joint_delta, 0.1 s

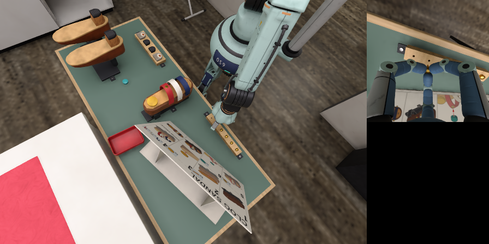R joints -23 35 120 -5 22 -37, 376 165 50, -2 -1 -100, 43 90 -1, 7, tips 0 -12 131, 10 6 131, -10 6 131. Torso joints 315. Base. Camera 708 184 746, -31 -17 -94, -65 75 7

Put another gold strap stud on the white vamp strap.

R553468464589630456493t500506497i493496495m506496495 B500500500
